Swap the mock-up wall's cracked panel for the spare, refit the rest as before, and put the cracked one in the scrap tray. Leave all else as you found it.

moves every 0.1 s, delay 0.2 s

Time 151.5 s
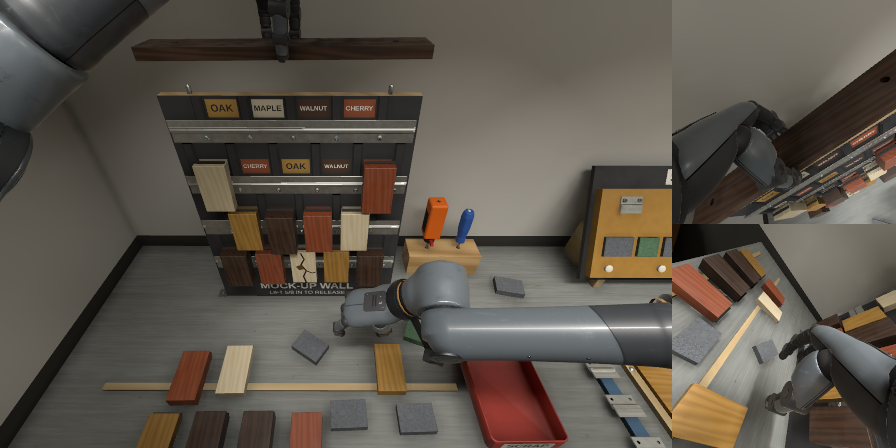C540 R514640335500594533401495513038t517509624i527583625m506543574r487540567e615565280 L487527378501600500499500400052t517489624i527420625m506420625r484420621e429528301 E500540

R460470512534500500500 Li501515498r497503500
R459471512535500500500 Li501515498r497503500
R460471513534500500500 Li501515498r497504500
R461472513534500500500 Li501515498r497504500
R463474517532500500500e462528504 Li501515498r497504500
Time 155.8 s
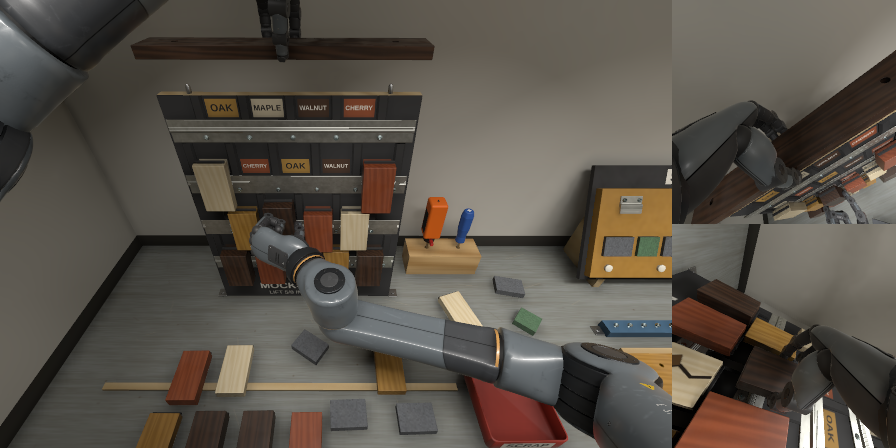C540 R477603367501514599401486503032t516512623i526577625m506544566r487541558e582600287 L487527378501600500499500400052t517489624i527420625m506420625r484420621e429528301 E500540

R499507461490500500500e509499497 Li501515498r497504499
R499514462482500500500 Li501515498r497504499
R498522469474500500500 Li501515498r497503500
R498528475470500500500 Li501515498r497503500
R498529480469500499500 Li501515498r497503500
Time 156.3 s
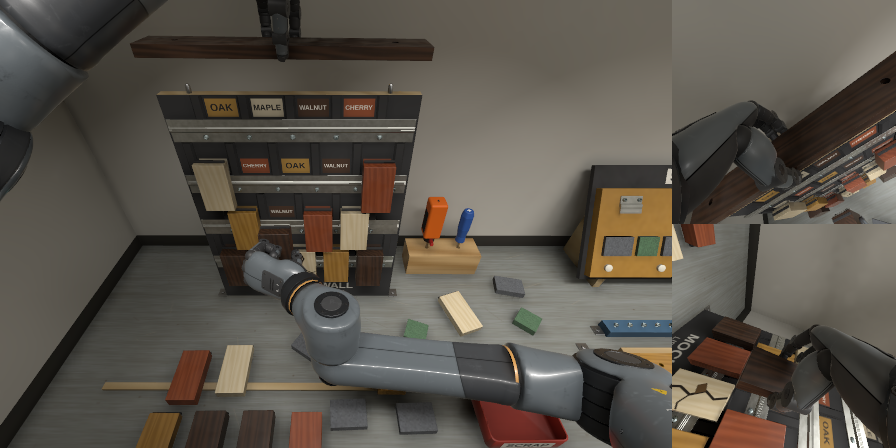C540 R476608350500534594401486505033t516512623i526577625m506545564r487542557e586600285 L487527378501600500499500400052t517489624i527420625m506420625r484420621e429528301 E500540

R498530482468500500500t504521497m500500499r500501499 Lt502473495i501515498r497504500
R498530482468500500500 Li501515498r497504500
R498529482468500500500e497488510 Li501515498r497503500
R498529483468500500500 Li501515498r497504500
R498531484468501500500 Li501515498r497504500
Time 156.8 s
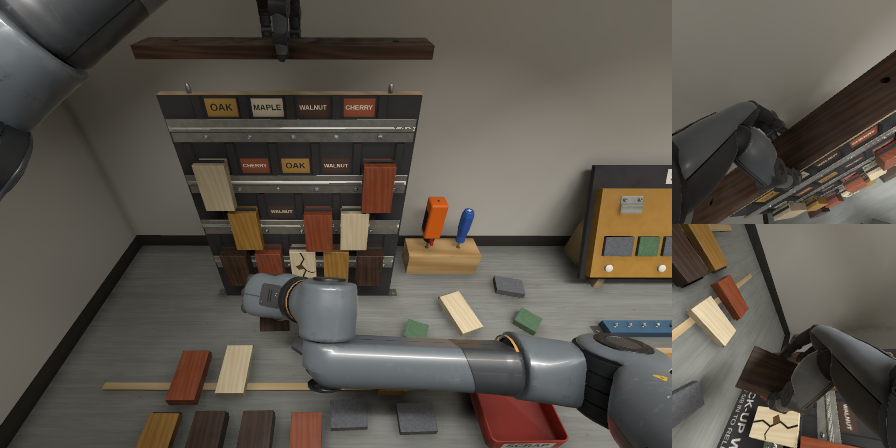C540 R475627338500581559401492512033t516512624i526578625m506545563r486543556e586597288 L487527378501600500499500400052t517489623i527420625m506420625r484420621e429528301 E500540

R498532483467501500500 Li501515498r497504500
R498534484469500500500 Li501515498r497504499
R498536485472500501500 Lt503472495i501515498r497504499
R499537488478500501500 Li501515498r497503500
R499535492486500500500 Li501515498r497503500
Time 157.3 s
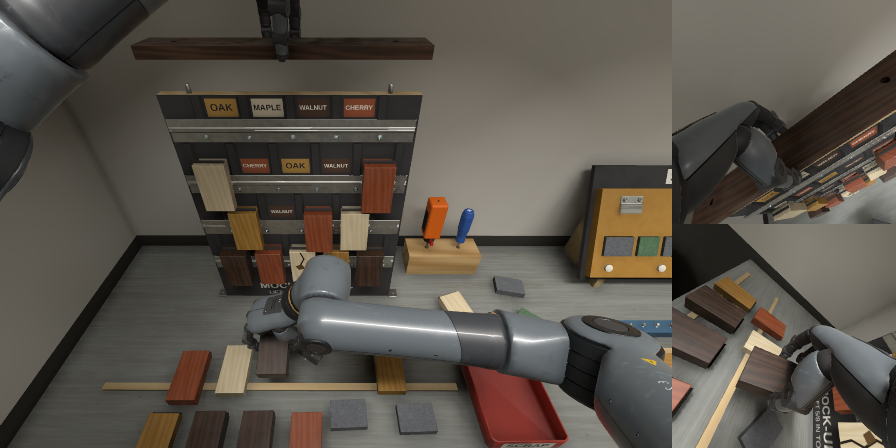C540 R474646327500600504401500515033t516512624i526578625m506545563r486543556e582593292 L487527378501600500499500400052t517489623i527420625m506420625r484420621e429528301 E500540

R500528496 Li501515498r497503500
R500518498498500500500 Li501515498r497503500
R500512499 Li501515498r497503500
R500509499 Li501515498m499509498r497503500
R501505500 Lt502472495i501515498r497503500
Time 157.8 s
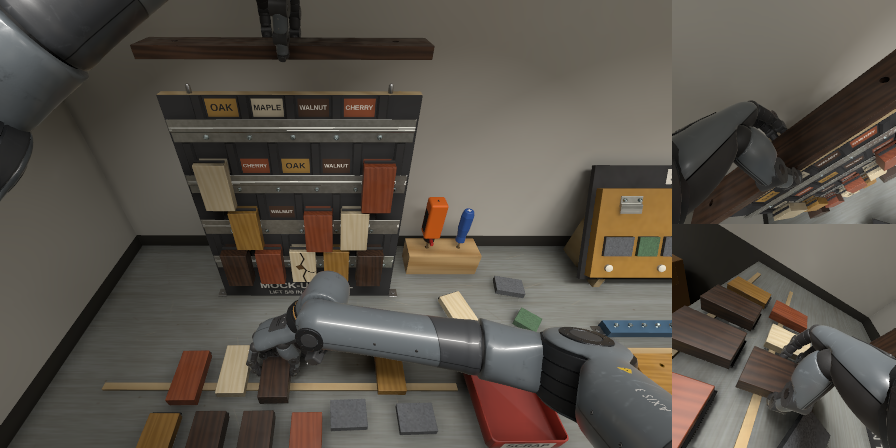C540 R474661324500599486401502515033t516512623i526578625m506545563r486543556e577598291 L487527378501600500499500400052t517489624i527420625m506420625r484420621e429528301 E500540

R501503500 Li501515498r497503500
Li501515498r497503500
Li501515498r497503500
Rt504520498 Li501515498r497504500
Rt502509500i499490499 Li501515498r497504499
R501502499t499500500i500500501 Li501515498r497504499
Rt500499500i500501500 Li501515498r497503500
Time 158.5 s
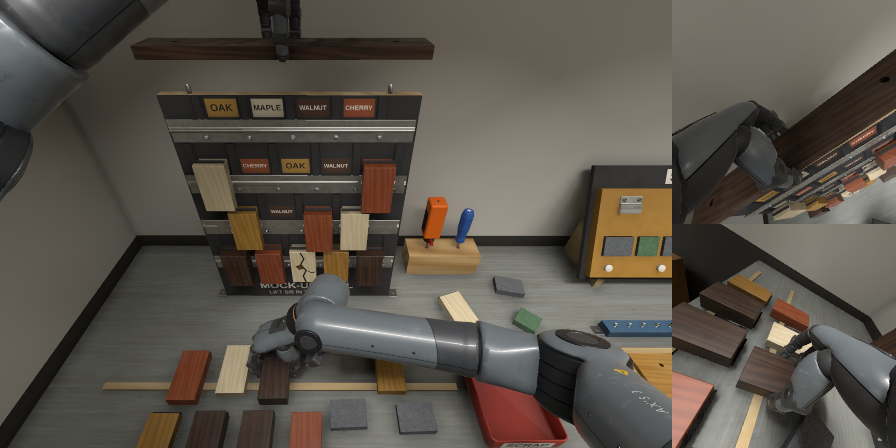C540 R473663324499599486401502515033t516512623i526577625m506545563r486543556e576598291 L487527378501600500499500400052t517489624i527420625m506420625r484420621e429528301 E500540

R501501500t500499500i500501500 Li501515498r497503500
R501499500t500498500i500502500 Lt501472495i501515498r497503500
R500498500t500497500i500503500 Li501515498r497503500
R500491500 Li501515498r497503500
R500480500501500500500t501500500i500503500m500499504r500499503 Li501515498r497503500
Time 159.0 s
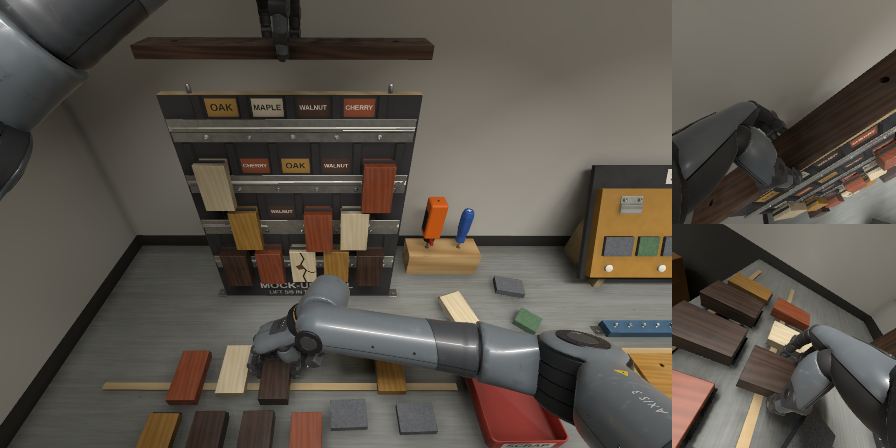C540 R474663324500599486401502515037t516509624i527580625m506545563r486543556e577599290 L487527378501600500499500400052t517489624i527420625m506420625r484420621e429528301 E500540

R503470502505500501500m500499507r500499505 Li501515498r497504500
R506463504512499503500m500498507r500500506 Li501515498r497504500
R511462508521499504500t500501500m500500506r500499505 Li501515498r497504499
R514466511527499506500m500501505r500499505 Li501515498m499510498r497504499
R515470512531498506500 Lt502473495i501515498r497504500
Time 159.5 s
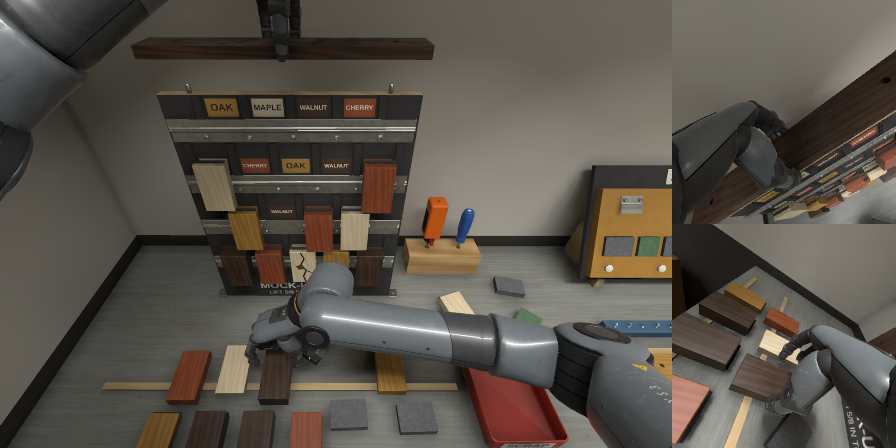C540 R475651326498600495401499515039t517508624i527584626m506543569r487542561e582595291 L487527378501600500499500400052t516489623i527420625m506420625r484420621e429528301 E500540

R515472513532498505500r500499503 Li501515498r497503500
R515473514532499504500m500500501 Li501515498r497503500
R515473515533500503500 Li501515498r497504500
R516473515534501501500 Li501515498r497504500
R515473515533503500500 Li501515498r497504500
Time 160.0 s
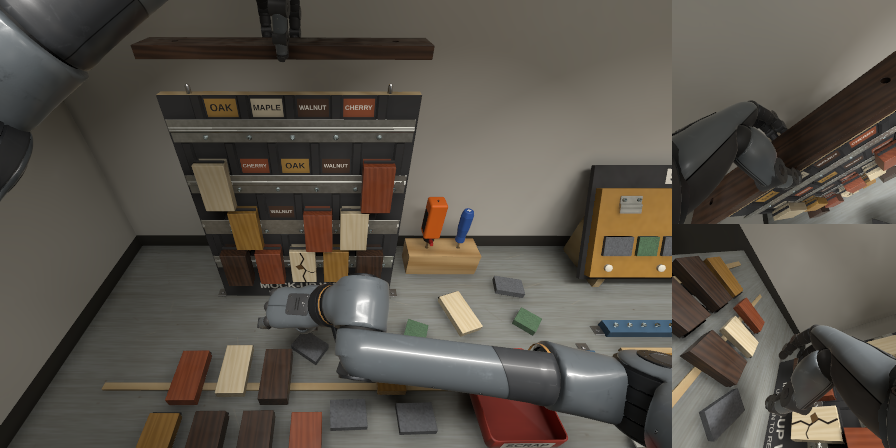C540 R482633335488587548402483507039t517509624i527584626m506544574r487540566e595597281 L487527378501600500499500400052t516489623i527420625m506420625r484420621e429528301 E500540

R515473517533504498500 Lt503472495i501515498r497504499
R515474518533506497500 Li501515498r497504499
R514476523531506496500 Li501515498r497503500
R512478531529506496500 Li501515498m499509498r497503500
R509485534521504497500 Li501515498m499509498r497503500
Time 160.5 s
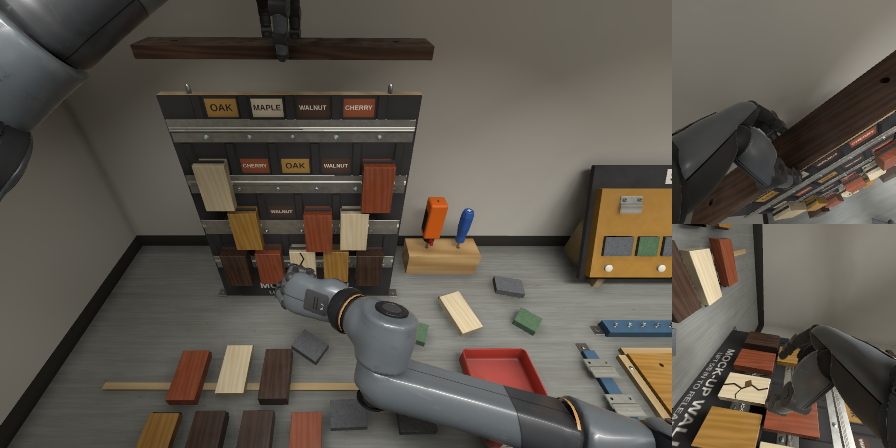C540 R491616345493543590402483501039t517509624i527584626m506544575r487540567e598609266 L487527378501600500499500400052t517489624i527420625m506420625r484420621e429528301 E500540

R504495530510502499500 Li501515498r497503500
R501499525 Li501515498r497503500
R500500519 Li501515498r497503500
R500500515 Li501515498r497503500
R500500513 Li501515498r497503500
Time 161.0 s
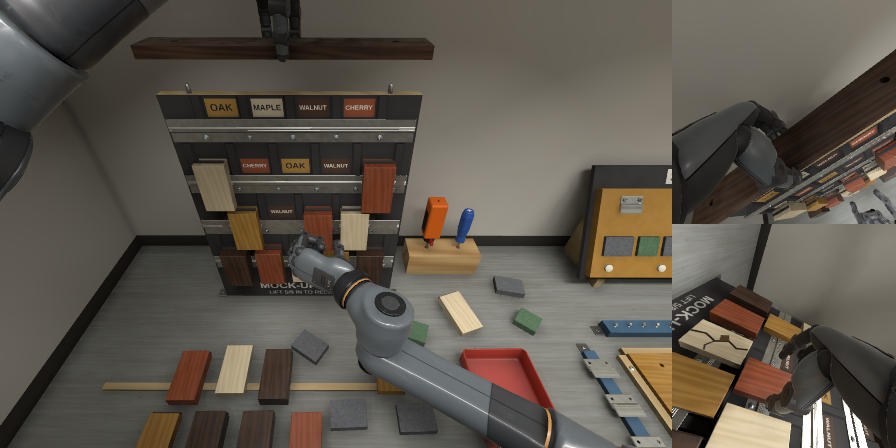C540 R495609361500514599401486502039t517509624i527584626m506544575r487540567e590615263 L487527378501600500499500400052t517489624i527420625m506420625r484420621e429528301 E500540

R500500510 Li501515498r497503500
R500500509 Li501515498r497504500
R500499506 Li501515498r497504499
Lt502473495i501515498r497504499
R500500499 Li501515498r497503500
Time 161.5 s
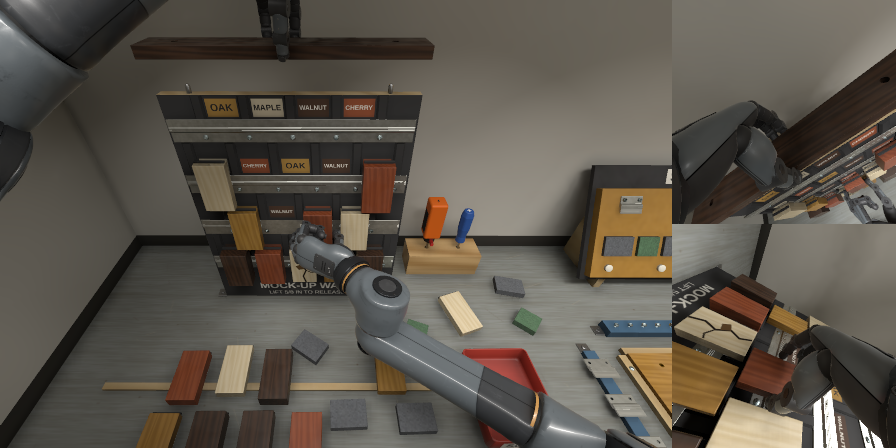C540 R495609368500514599401486502039t517509624i527584626m506544575r487540567e588614267 L487527378501600500499500400052t517489624i527420625m506420625r484420621e429528301 E500540

Li501515498m499509498r497503500
Li501515498m499509498r497503500
Li501515498r497503500
Li501515498r497503500
Li501515498r497503500
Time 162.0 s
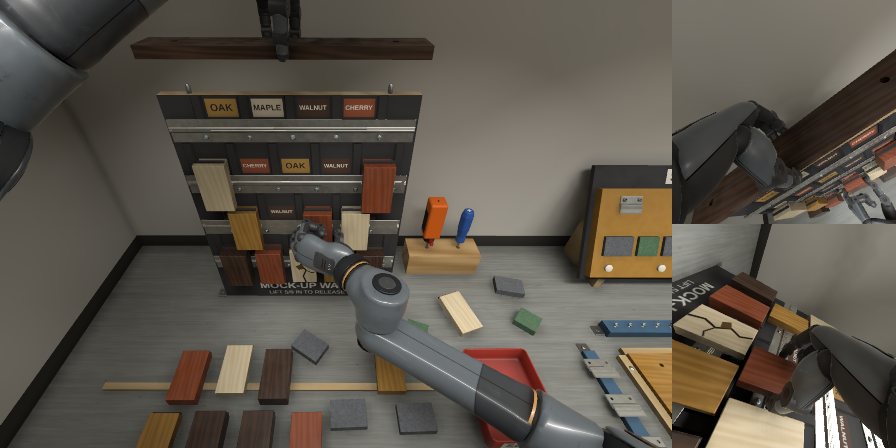C540 R495609369500514599401486502039t517509624i527584626m506544575r487540567e588614267 L487527378501600500499500400052t517489624i527420625m506420625r484420621e429528301 E500540

Li501515498r497503500
Li501515498r497503500
Li501515498r497504500
Lt501473495i501515498r497504499
Rt500504500i500497499 Li501515498r497504499
Li501515498m499509498r497503500
Ri499496500 Li501515498r497503500
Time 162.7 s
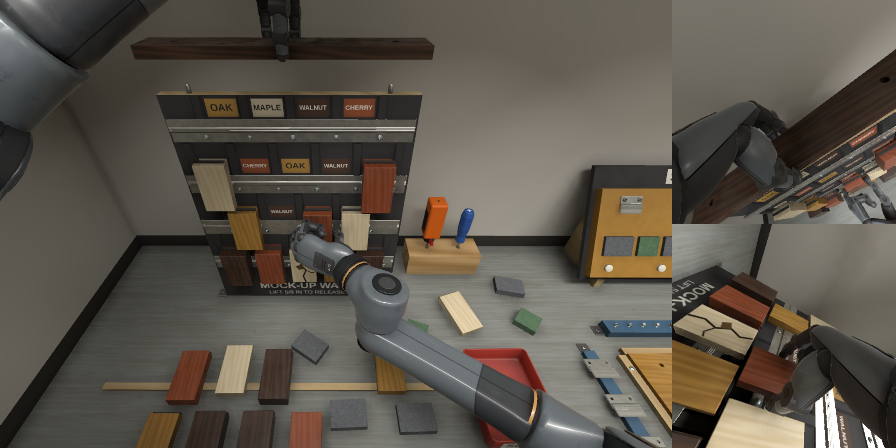C540 R495609369500514599401486502038t517509624i527584625m506544575r487540567e588614267 L487527378501600500499500400052t517489623i527420625m506420625r484420621e429528301 E500540

Rt500498500i499495500 Li501515498r497503500
Rt500504500i499494500 Li501515498r497504500
Rt501513499i499488498m500500497r500500497 Li501515498r497504500
Rt502521497i499483497 Lt502473495i501515498r497504500
Rm500500497r500500497 Li501515498r497504500
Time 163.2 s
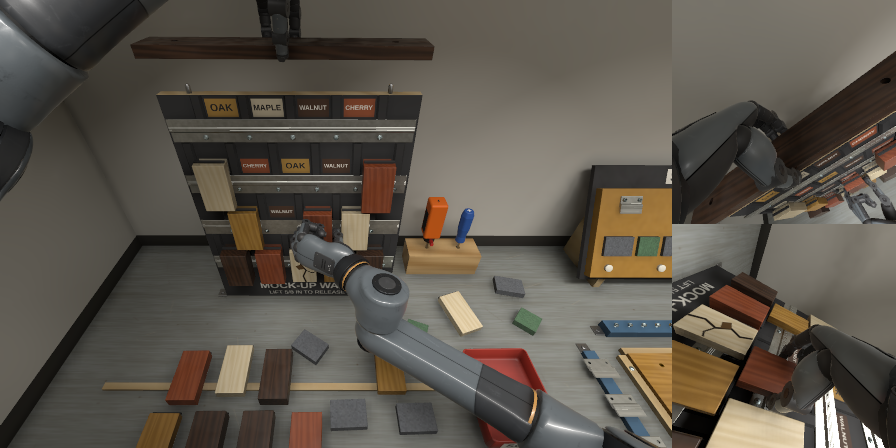C540 R495609369500514599401486502034t516510624i526579625m506544575r487540567e588614267 L487527378501600500499500400052t516489623i527420625m506420625r484420621e429528301 E500540

R500496499t502522497i498480496m500500497r500500497 Li501515498r497504499
R500492499m500500497r500500497 Li501515498r497504499
R500488499m500500497r500500497 Li501515498m499509498r497503500
R500487499 Li501515498m499509498r497503500
R500489499t503521497m500500497r500501497 Li501515498m499509498r497503500
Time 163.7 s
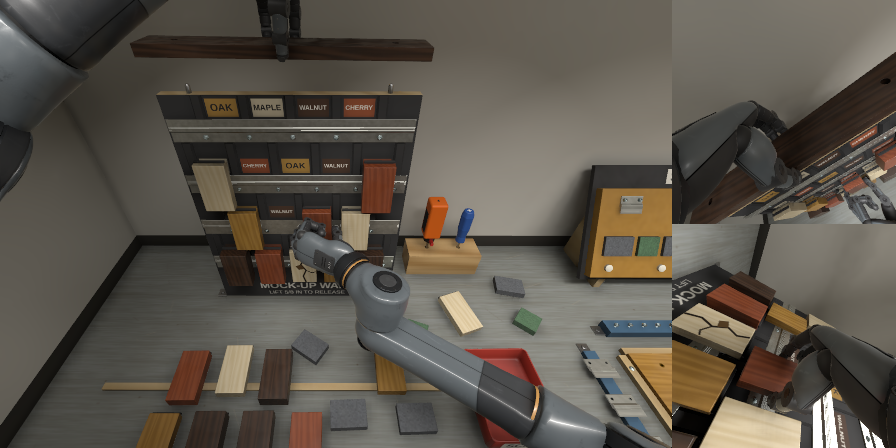C540 R495607368500514599401486502032t516513623i526578625m506544569r487540561e589613268 L487527378501600500499500400052t517489623i527420625m506420625r484420621e429528301 E500540

R500494499 Li501515498r497504500
R500496491 Lt503473495i501515498m499509498r497504500
R500498480t504521497m500500497r500501498 Li501515498m499509498r497504500
R502503469495500500500e516494493 Li501515498m499509498r497504500
R504508461489500500500 Li501515498m499509498r497503500
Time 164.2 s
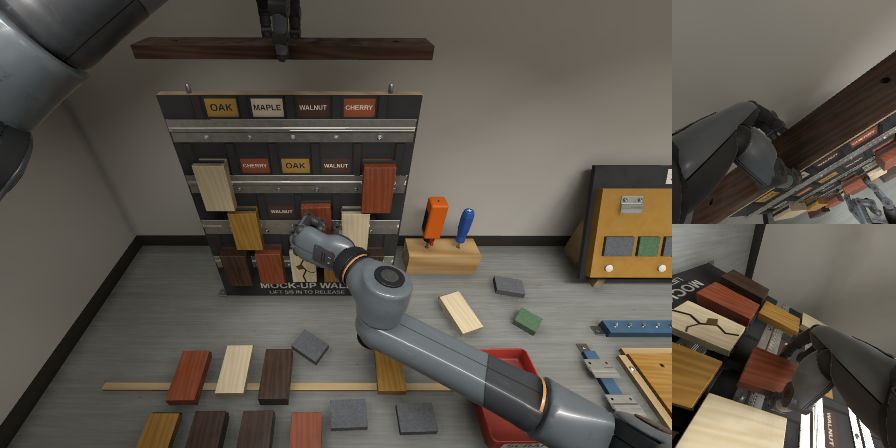C540 R495603366500514599401486502032t515513623i526578625m506544566r487541558e591611270 L487527378501600500499500400052t517489623i527420625m506420625r484420621e429528301 E500540

R507516464481500500500 Li501515498m499509498r497503499
R509525472473500500500 Li501515498m499509498r497504499
R510529479469500499500 Li501515498m499509498r497503500
R510531483468500499500 Li501515498m499509498r497503500
R510531485468500500500 Li501515498m499509498r497503500
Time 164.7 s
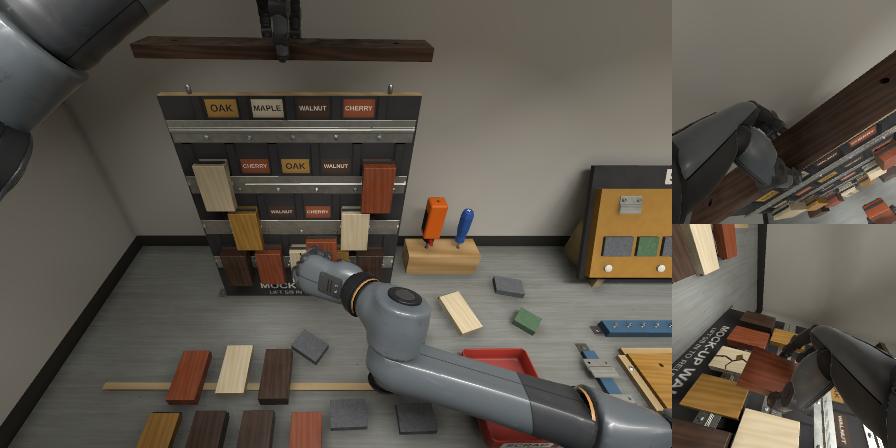C540 R498613349500546589401487506032t516513623i526578625m506544564r487542556e601604269 L487527378501600500499500400052t517489623i527420625m506420625r484420621e429528301 E500540

R510531485468501500500 Lt502473495i501515498m499509498r497503500
R510531485468500500500 Li501515498m499509498r497503500
R511532486467500500500 Li501515498m499509498r497503500
R511532487467500500500 Lt501473495i501515498m499509498r497503500
R510533487467501500500 Li501515498m499509498r497503500
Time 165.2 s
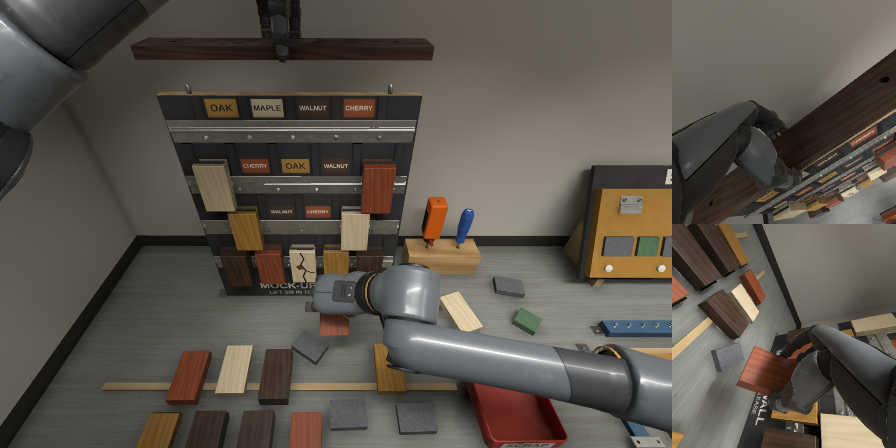C540 R504632339500588548401493513032t516513623i526578625m506544564r487542556e608590276 L487527378501600500499500400052t517489623i527420625m506420625r484420621e429528301 E500540

R509535487470501501500 Li501515498m499509498r497504500
R509537487472500501500 Li501515498m499509498r497504499
R506536490479500500500 Li501515498m499509498r497504499
R503534494488500500500 Li501515498m499509498r497503500
R501527496494500500500 Li501515498m499509498r497503500
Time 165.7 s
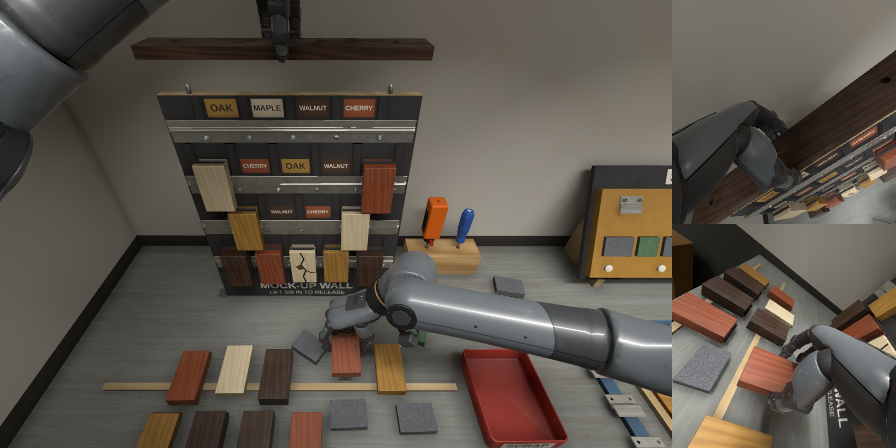C540 R509652331499600494401500515032t516513623i526578625m506544564r487542556e606584282 L487527378501600500499500400052t517489623i527420625m506420625r484420621e429528301 E500540

R500518498 Li501515498m499509498r497503500
R500511499 Lt502473495i501515498m499509498r497504500
R500508500 Li501515498m499509498r497504500
R500505500 Li501515498m499509498r497504500
Li501515498m499509498r497504500
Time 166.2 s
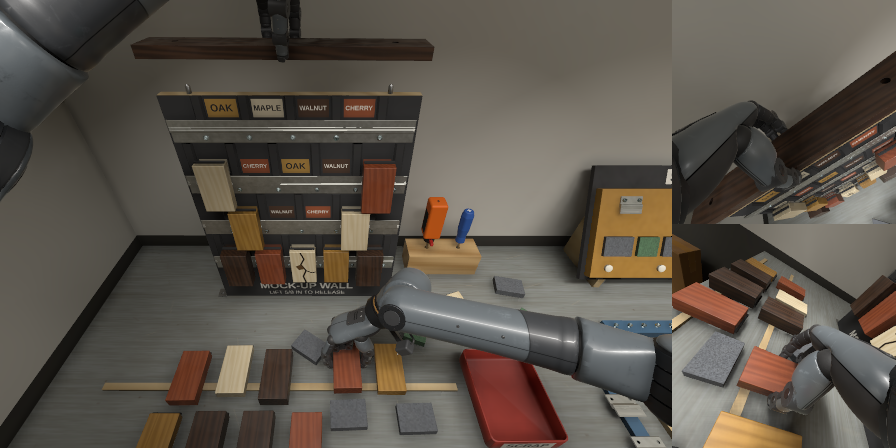C540 R510664329499599486401502515032t516513623i526578625m506544564r487542556e601589283 L487527378501600500499500400052t517489623i527420625m506420625r484420621e429528301 E500540

Li501515498m499509498r497504499
Li501515498m499509498r497504499
Rt504519498i498482497m500501500r500501500 Li501515498m499509498r497503500
Rt502509499i499492499 Li501515497m499509498r497503500
R501502499t500499500i500501500m500499500r500499500 Lt503473495i501515497m499509498r497503500
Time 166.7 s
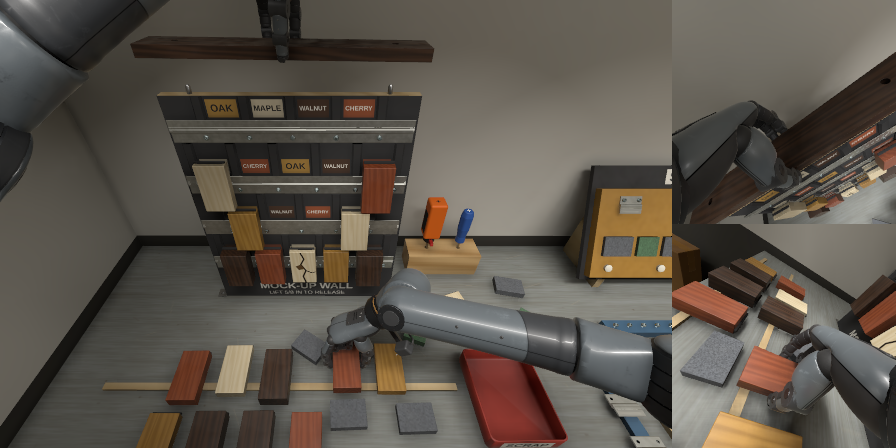C540 R509664330499599486401501515032t516512623i526578625m506544563r487542556e601590283 L487527378501600500499500400052t517489623i527420625m506420625r484420621e429528301 E500540

Rm500499500r500499500 Li501515498m499509498r497504500
Rt500499500i500501500 Li501514498m499509498r497503500
R501499500t500498500i500502500 Li501515498m499509498r497503500
Rt500497500i500503500 Li501515498m499509498r497503500
R500490500 Li501515498m499509498r497504500
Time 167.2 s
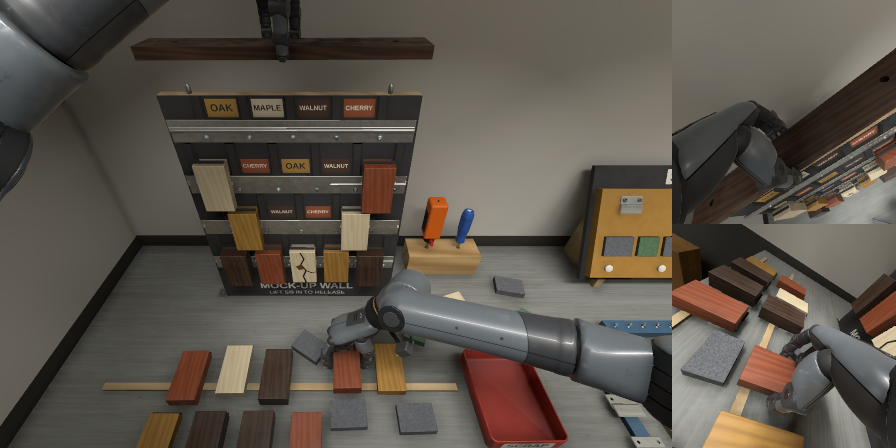C540 R510665329499599486401502515035t516510623i527580625m506544563r487542556e601590283 L487527378501600500499500400052t517489623i527420625m506420625r484420621e429528301 E500540

R500479500501500501500t500499500m500500503r500499503 Lt502473495i501515498m499509498r497504499
R497471502507499503500t501500500m500500506r500499505 Li501515498m499509498r497504499
R493469504515498506500t501501500m500500508r500499505 Li501515498m499509498r497503500
R490474506523498509500m500500506r500499506 Li501515498m499509498r497503500
R488482508528497512500m500500505r500500505 Li501515498m499509498r497503500
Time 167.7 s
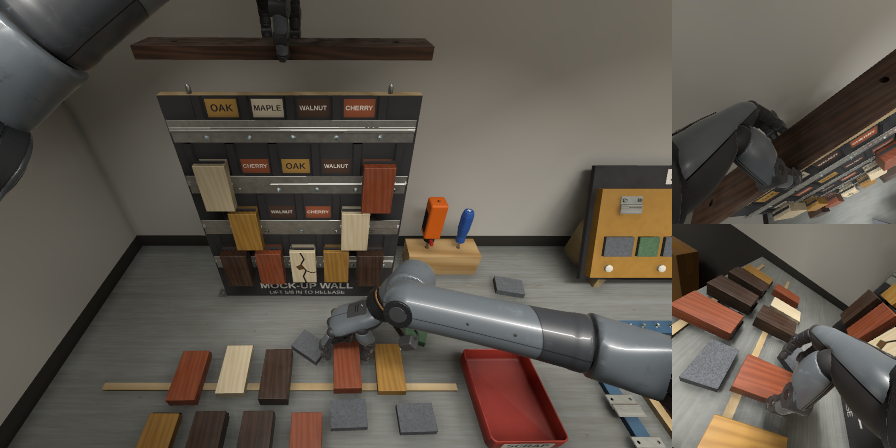C540 R509655331497600494401497514039t516508623i527583625m506543568r487541560e604587282 L487527378501600500499500400052t517489623i527420625m506420625r484420621e429528301 E500540

R486488509530497513500r500500504 Li501515498m499509498r497503500
R486490510531497512500 Li501515498m499509498r497503500
R484491510532498509500 Li501515498m499509498r497503500
R483491511533501506500m500500501 Lt501473495i501515498m499509498r497504500
R482491512534504502500 Li501515498m499509498r497504499
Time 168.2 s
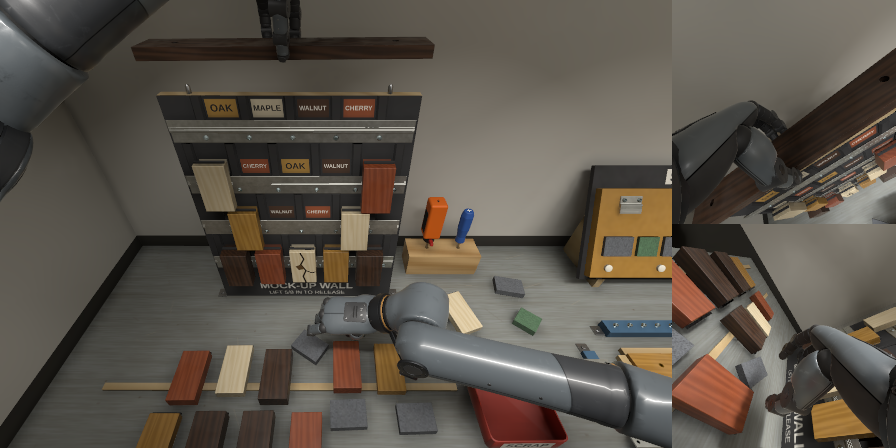C540 R501646338476587544404473500038t517509623i527583625m506543574r487540566e609593271 L487527378501600500499500400052t517489623i527420625m506420625r484420621e429528301 E500540

R482491512533507499500 Li501515498m499509498r497504499
R482491513532510496500 Li501515498m499509498r497503500
R482492514532512494500 Li501515498m499509498r497503500
R483492521530512493500 Li501515498m499509498r497503500
R484493529528512493500 Lt502473495i501515498r497504500
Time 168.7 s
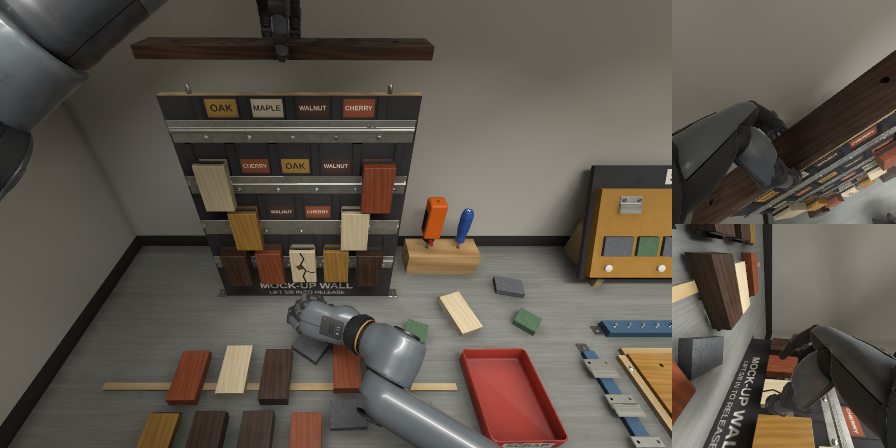C540 R492639346484546587403477494038t517509623i527583625m506543575r487540566e591621248 L487527378501600500499500400052t517489623i527420625m506420625r484419621e429528301 E500540

R488497531519509495500 Li501515498r497504500
R493501528508504497500 Li501515498r497504500
R498501524 Li501515498m499509498r497504499
R501501519 Li501515498m499509498r497504499
R501500514 Li501515498m499509498r497504500
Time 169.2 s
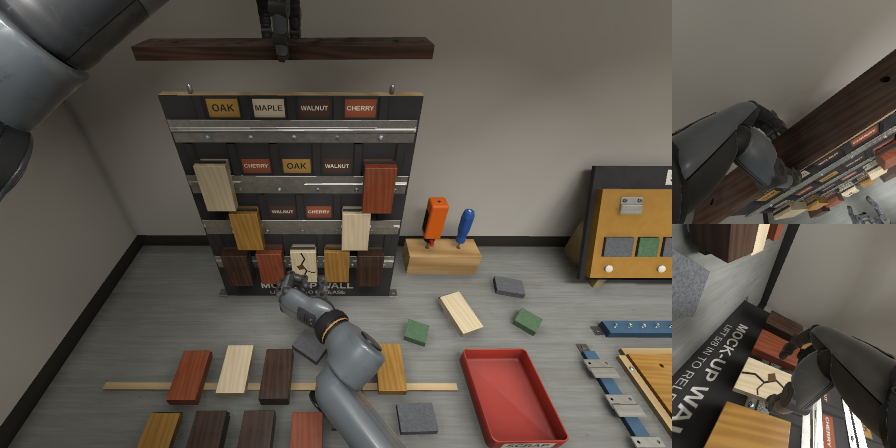C540 R487636361500514599401487501038t517509623i527583625m506543575r487540566e556630237 L487527378501600500499500400052t517489623i527420625m506420625r484420621e430528301 E500540

R500499512 Li501515498m499509498r497503500
R499499511 Li501515498m499509498r497503500
R499500509 Li501515498m499509498r497504500
R500500505 Li501515498m499509498r497504500
Li501515498m499509498r497504500
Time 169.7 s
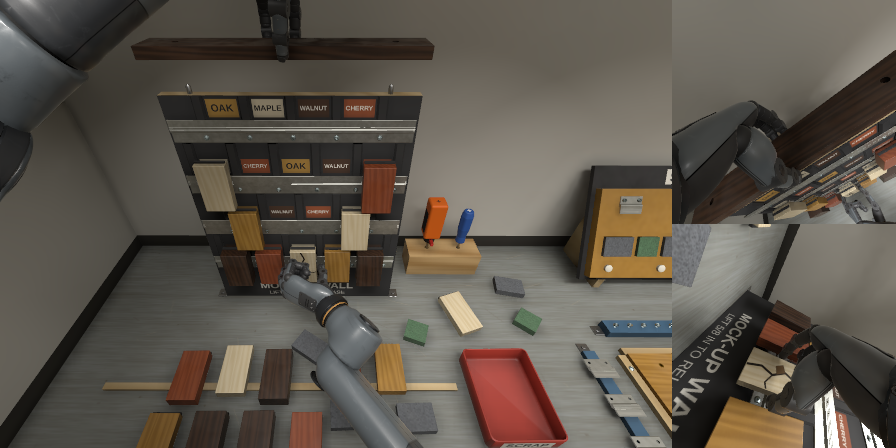C540 R486636369500515599401486502037t517509623i527583625m506543575r487540566e555629245 L487527378501600500499500400052t517489623i527420625m506420625r484419621e429528301 E500540

Ri500502500 Li501515498m499509498r497504499
Li501515498m499509498r497504499
Rt500498500 Li501515498m499509498r497504500
Ri500503500 Li501515498m499509498r497503500
Rt500497500 Li501515498m499509498r497503500
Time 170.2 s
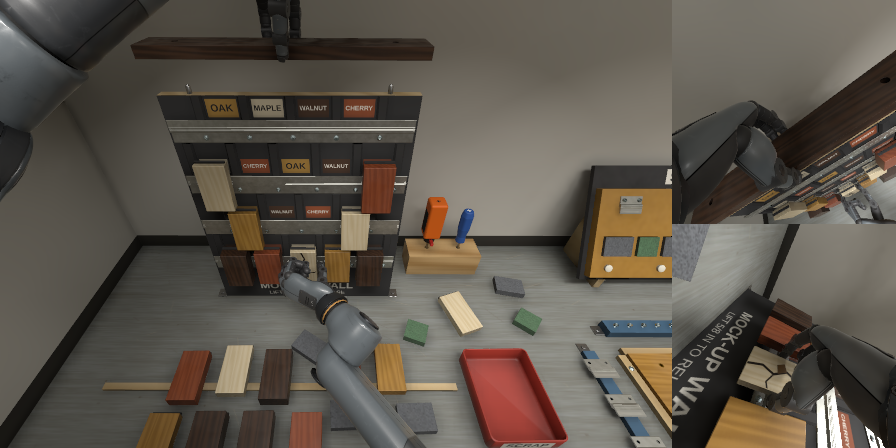C540 R486636369500515599401486502036t517510623i527582625m506543575r487540566e554629246 L487527378501600500499500400052t517489623i527420625m506420625r484420621e429528301 E500540

Li501515498m499509498r497504500
Li501515498m499509498r497504500
Li501515498m499509498r497504500
Ri500503500 Li501515498m499509498r497504499
Rt500498500i500501500 Li501515498m499509498r497504499
Rt500504500i500496500 Li501515498m499509498r497504499
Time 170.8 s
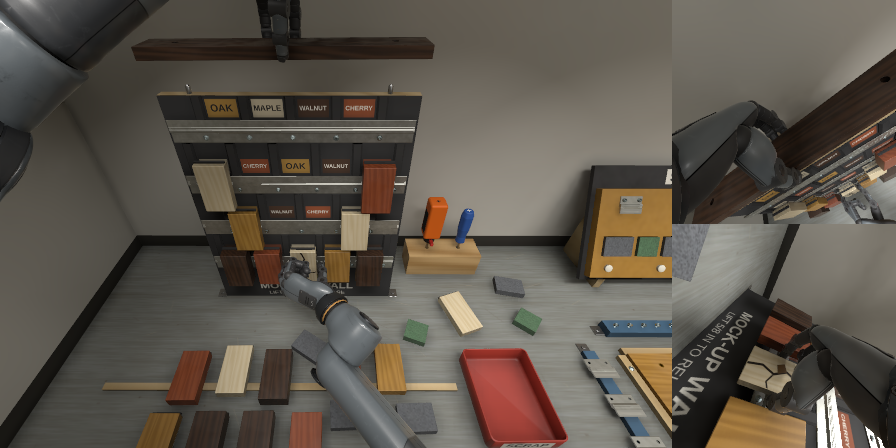C540 R486636369500515599401486502036t517510624i527582625m506543575r487540566e554629246 L487527378501600500499500400052t517489623i527420625m506420625r484420621e429528301 E500540

Ri500495500 Li501515498m499509498r497503500
Lt503473495i501515498m499509498r497503500
Rt500504500i499495500m500500499 Li501515498m499509498r497503500
Rt501512499i499488499m500500497r500500498 Li501515498m499509498r497503500
R500499500t501520498i498482497r500500497 Lt502473495i501515498m499509498r497503500
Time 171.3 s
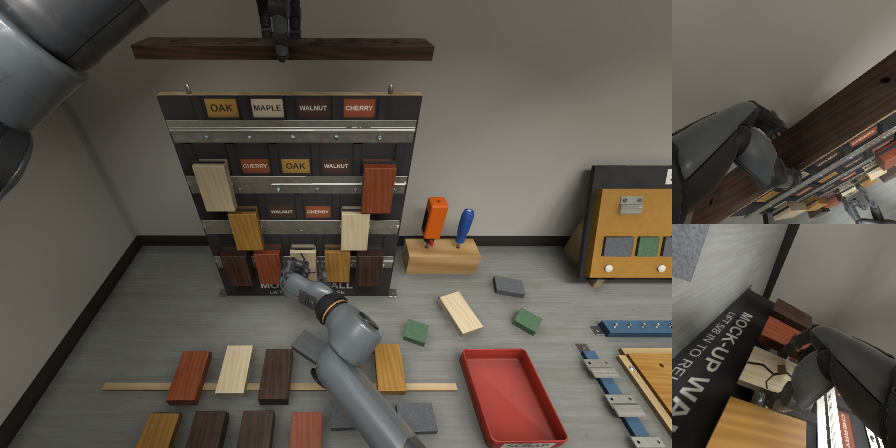C540 R486636369500515599401486502034t517511624i527580625m506543575r487540566e554629246 L487527378501600500499500400052t517489623i527420625m506420625r484419621e429528301 E500540

R500496500i499482496m500500497 Li501515498m499509498r497503500
R500492500t502522497i498480496m500500497r500500497 Li501515498m499509498r497503500
R500488500501500500500m500500497r500500497 Li501515498m499509498r497503500
R500487500m500500497r500500497 Li501515498m499509498r497503500
R500490500t503521497m500500497r500500497 Li501515498m499509498r497503500
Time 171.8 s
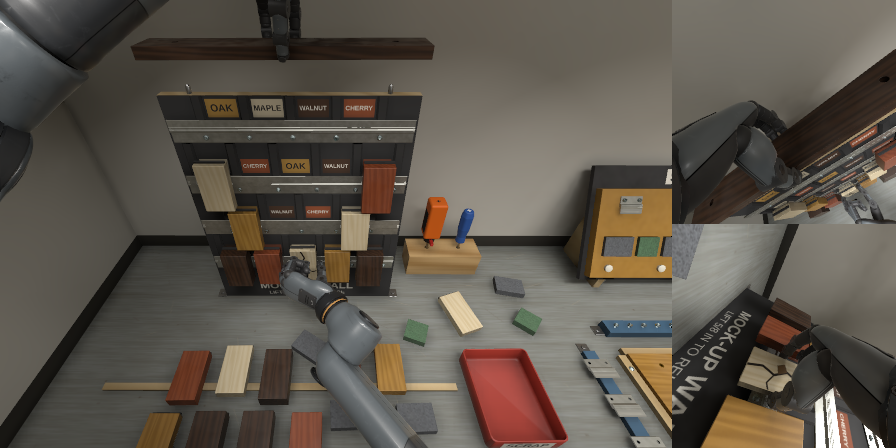C540 R486635369500515599401486502032t516513624i526579625m506543571r487540563e555629246 L487527378501600500499500400052t517489623i527420625m506420625r484420621e429528301 E500540

R500494500 Li501515498m499509498r497504500
R500495492t504521497m500500497r500501497 Li501515498m499509498r497504500
R501497480 Li501515498m499509498r497504499
R506500468496500500500 Li501515498m499509498r497504499
R514502460491500500500m500501498r500501499 Li501515498m499509498r497503500
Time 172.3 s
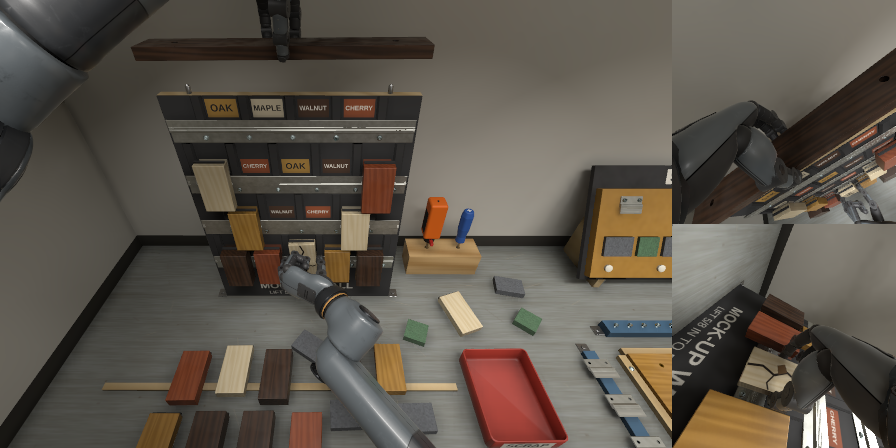C540 R486630368500514599401486502032t515513624i526579625m506544566r487541559e557629246 L487527378501600500499500400052t517489623i527420625m506420625r484420621e429528301 E500540

R526505463483500500500e551496490 Li501515498m499509498r497503500
R539509471474500501500e567486507 Li501515498m499509498r497503500
R546512478469500501500 Li501515498m499509498r497503500
R548514481468500500500 Li501515498m499509498r497503500
R548513482467500500500 Li501515498m499509498r497503500
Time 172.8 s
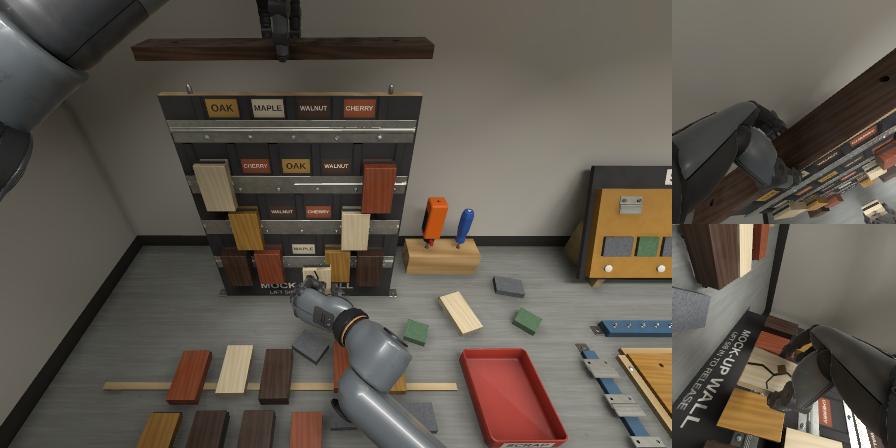C540 R497633351500538593401487505032t516513624i526579625m506545564r487542557e579627240 L487527378501600500499500400052t517489623i527420625m506420625r484420621e429528301 E500540

R548513482467500500500 Lt501473495i501515498m499509498r497504500
R548513483467500499500 Li501515498m499509498r497504499
R549514484467500499500e538452515 Li501515498m499509498r497504499
R549514485467500500500e529457512 Li501515498m499509498r497503500
R549514485467500500500e520464511 Li501515498m499509498r497503500
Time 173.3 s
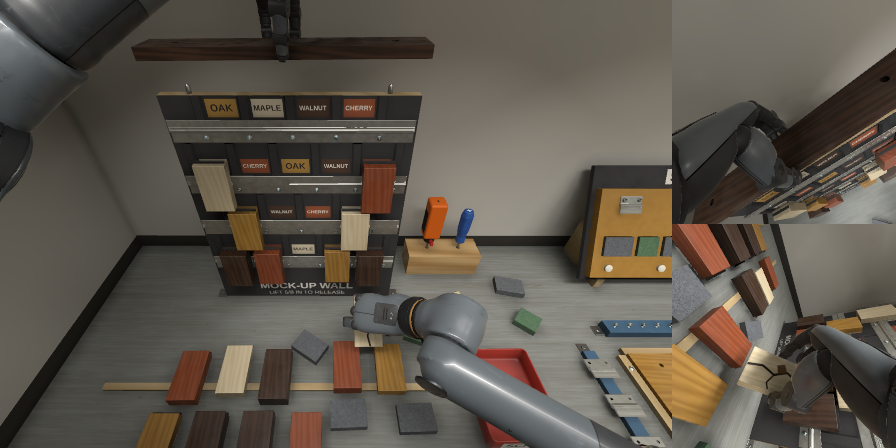C540 R523642339500584555401492512032t516513624i526579625m506545564r487542557e611605250 L487527378501600500499500400052t517489623i527420625m506420625r484420621e429528301 E500540

R547515486467500500500 Li501515498m499509498r497503500
R544518487470500501500 Lt502473495i501515498m499510498r497504500
R533523490478500501500 Li501515498m499510498r497504500
R520528495486501500500 Li501515498m499509498r497504500
R509526498 Li501515498m499509498r497504499
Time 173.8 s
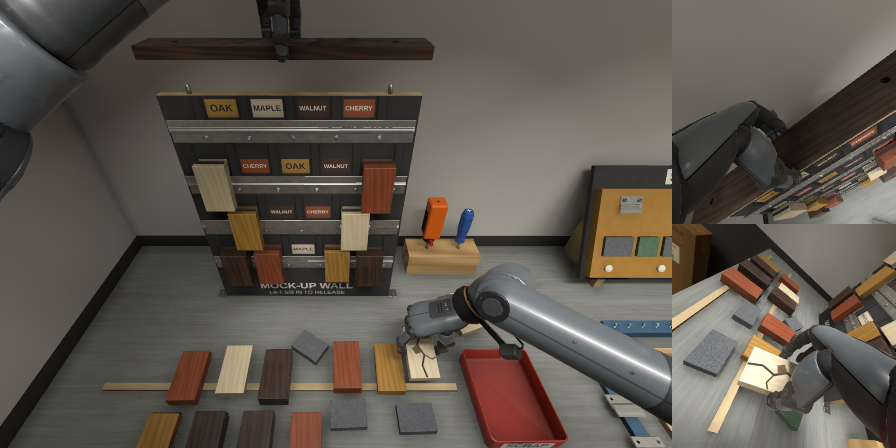C540 R549652328499600499401499515032t516513624i526579625m506545564r487542557e620589255 L487527378501600500499500400052t517489623i527420625m506420625r484419621e429528301 E500540

R502518499498500500500 Li501515498m499509498r497504499
R500512499 Li501515498m499509498r497504500
R500508500 Li501515498m499509498r497503500
R500505499 Li501515498m499510498r497503500
Li501515498m499510498r497504500
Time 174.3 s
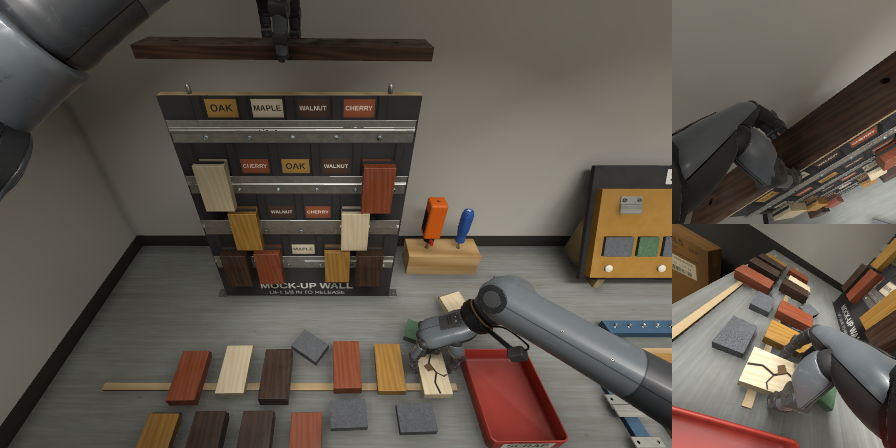C540 R554664327499599486401501515032t516513624i526579625m506545563r487542557e618593256 L487527378501600500499500400052t517489623i527420625m506420625r484420621e429528301 E500540

Li501515498m499509498r497504500
Li501515498m499509498r497504500
R500503499t504519497i498482497r500501500 Li501515498m499509498r497504499
R500502499t502509499i499492499 Li501515498m499510498r497504499
Rt499500500i500501500r500499500 Li501515498m499509498r497504500
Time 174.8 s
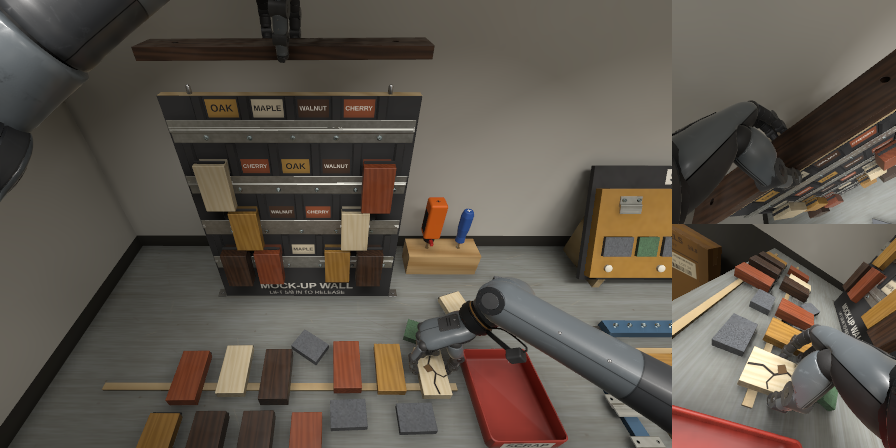C540 R554665327499599486401501515032t516513624i526579625m506545563r487542557e617594257 L487527378501600500499500400052t517489623i527420625m506420625r484420621e429528301 E500540

R501501500t500499500r500499500 Li501515498m499509498r497503500
Rt500498500i500501500 Li501515498m499509498r497503500
R500499500t500498500i500501500 Lt503473495i501515498m499510498r497504500
R500498499t500497500i500503500 Li501515498m499510498r497504500
R500490499t500498500 Li501515498m499509498r497504500
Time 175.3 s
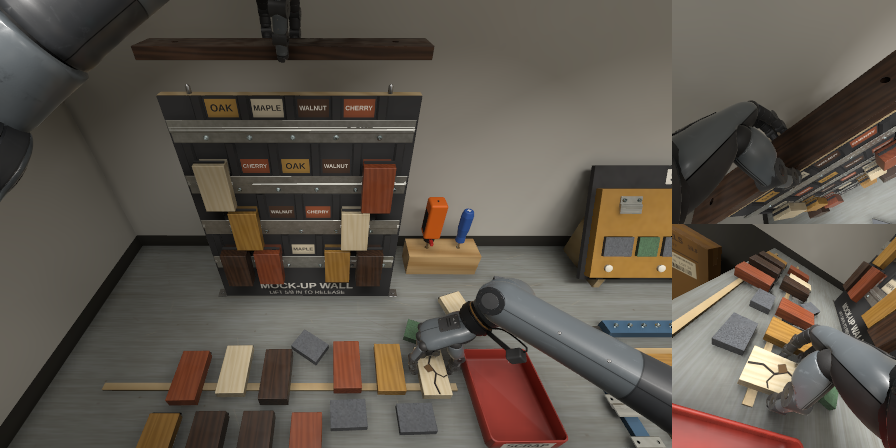C540 R554665327499599486401501515036t516510624i527581625m506545563r487542557e617594257 L487527378501600500499500400052t517489623i527420625m506420625r484419621e429528301 E500540

R500480500m500499503r500499503 Li501515498m499509498r497504499
R505473508501498500500t501500500m500499507r500499505 Lt502473495i501515498m499509498r497504499
R513470518502495500500m500499507r500499505 Li501515498m499509498r497503500
R521476530503491500500m500500506r500499506 Li501515498m499509498r497503500
R529484542504488500500m500501505r500500505 Li501515498m499509498r497503500
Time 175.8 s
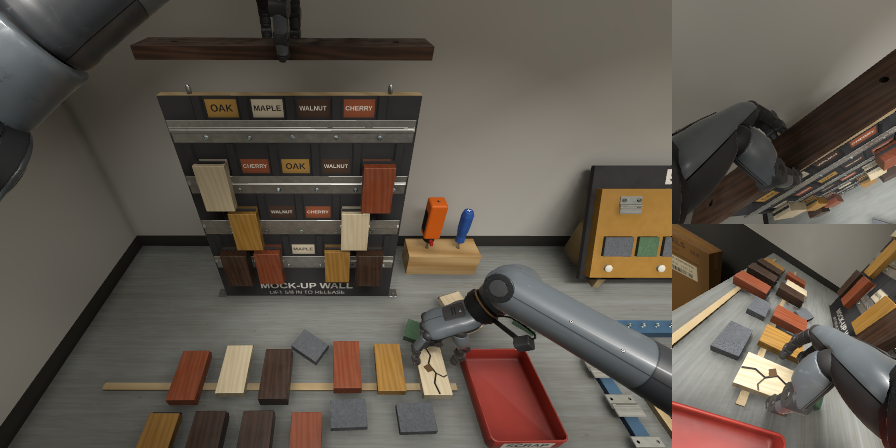C540 R556656329499599487401501513039t516508624i527584625m506543568r487541560e619591257 L487527378501600500499500400052t517489623i527420625m506420625r484420621e429528301 E500540

R533490548504487501500r500500504 Li501515498m499509498r497503500
R534491550505487501500 Li501515498m499509498r497503500
R531498544505488500500m500500501 Lt501473495i501515498r497503500
R527507537504489500500 Li501515498r497504499
R518516522503493499500 Li501515498r497504499
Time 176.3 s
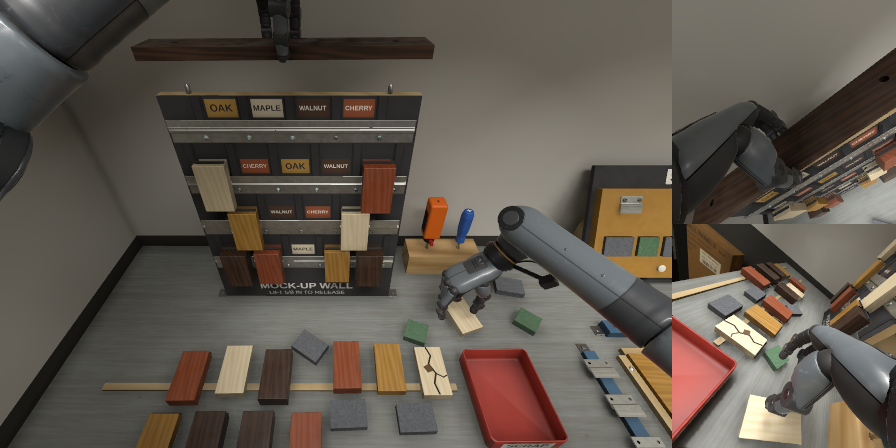C540 R572649353499600495400499491039t517508624i527584625m506544574r487540567e611588273 L487527378501600500499500400052t517489623i527420625m506420625r484420621e429528301 E500540

R508522507502497499500 Li501515498r497503500
R503518500 Li501515498r497503500
Li501515498r497503500
Li501515498m499509498r497504500
Lt502473495i501515498m499509498r497504500
